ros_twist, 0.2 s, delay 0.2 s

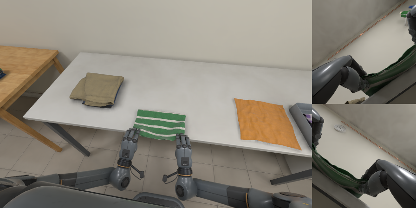R 427 -58 835, 96 12 -25, 24 4 97, 1, tips 16 36 125, 24 53 125, 6 53 125, -13 48 122. L 423 152 839, 97 -6 -24, -24 3 -97, 0, tips 16 -36 125, 24 -52 126, 6 -53 126, -13 -48 121. Base. Head 9 52. Camera 125 11 1464, 61 9 -78, 15 -99 0

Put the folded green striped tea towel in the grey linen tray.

right_twist: {linear: {x: 0.014, y: -0.003, z: 0.067}, angular: {x: -0.04, y: 0.27, z: -0.01}}
right_gripper: {position: 0.000}
right_thumb: {thumb_x: 0.000, thumb_y: 0.000, thumb_z: 0.000}
right_index: {index_x: 0.000, index_y: 0.000, index_z: 0.000}
right_middle: {middle_x: 0.000, middle_y: 0.000, middle_z: 0.000}
right_ring: {ring_x: 0.000, ring_y: 0.000, ring_z: 0.000}
left_twist: {linear: {x: 0.013, y: -0.003, z: 0.064}, angular: {x: 0.04, y: 0.30, z: 0.01}}
left_gripper: {position: 0.000}
left_thumb: {thumb_x: 0.000, thumb_y: 0.000, thumb_z: 0.000}
left_index: {index_x: 0.000, index_y: 0.000, index_z: 0.000}
left_middle: {middle_x: 0.000, middle_y: 0.000, middle_z: 0.000}
left_ring: {ring_x: 0.000, ring_y: 0.000, ring_z: 0.000}
cmd_vel: {linear: {x: 0.000, y: 0.000}, angular: {z: 0.00}}
head: {pan: 0.00, tilt: 0.00}
